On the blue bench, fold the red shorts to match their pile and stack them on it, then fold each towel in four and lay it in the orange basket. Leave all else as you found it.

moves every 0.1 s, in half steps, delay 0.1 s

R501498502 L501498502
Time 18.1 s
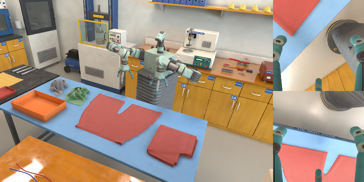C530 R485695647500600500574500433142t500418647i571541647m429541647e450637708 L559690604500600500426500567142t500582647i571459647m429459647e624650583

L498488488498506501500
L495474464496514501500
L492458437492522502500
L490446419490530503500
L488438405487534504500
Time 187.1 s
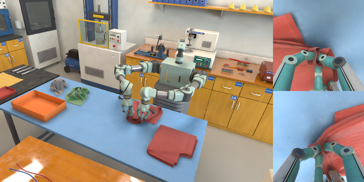C530 R498722548507600497595494530007t500500644i512513646m487509641e477661618 L525723537493600503481502402005t500501645i511489645m486492642e600669542

R504444505 L504444507
R506444504 L504444507
R506446504 L504446507
R506450504 L506450506
R505464503 L506462504
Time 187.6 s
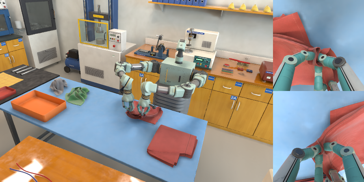C530 R499712549507600497595494530007t500500644i512513646m487509641e478655619 L526713538493600503481502402005t500501645i511489645m486492642e600662542

hold
hold
R503496501
hold
hold
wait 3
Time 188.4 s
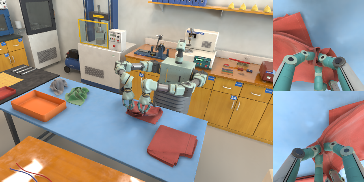C530 R499709549507600497595494530007t500500644i512513646m487509641e478653619 L526709538493600504481502402005t500501645i511489645m486492642e600659543

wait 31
R503494503 L503494503
R508484510496502501500 L507484508496500501500
R513470519494504502500 L511470515494502502500
R517458526490504503500 L516458522491504505500
R520450529490504503500 L519450525491504505500
R524446530489504506500 L521444525491504505500
R526442529489504506500 L521442525491504505500
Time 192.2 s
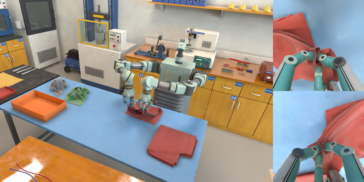C530 R501704552506600493596497529007t500500644i512513646m487509641e476651623 L527705541491600500479498402005t500501645i511489645m486492642e602656541

R526440527489506506500 L522440522489506506500
R528438527489506504500 L524436522489506506500
R527434525487506504500 L525434519487506506500
R528432522487506504500 L525430517487506506500
R528428516487506504500 L523428513487506506500
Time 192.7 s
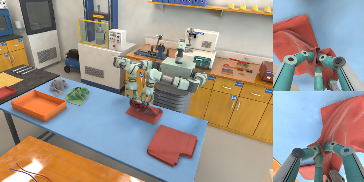C530 R505693556502599485597502525007t500500644i512513646m487509641e475646629 L531693545488599493476490403005t500501645i510489645m486492642e607648540

R527426512487506506500 L522426510487506506500e518460503
R527424506487506506500 L522424503487506506500
R528422501485506507500 L522422497485506507500
R528418497485506507500 L525418492486506509500
R532416494484504509500 L528416489484506509500
